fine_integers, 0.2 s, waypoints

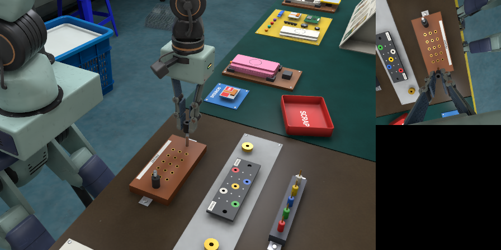R 354 143 91, 0 -1 -100, -100 -3 0, 16. Camera 684 -484 613, -37 71 -60, 88 47 0
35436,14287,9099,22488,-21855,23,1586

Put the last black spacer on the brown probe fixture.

35470,14307,8692,22493,-21868,33,7
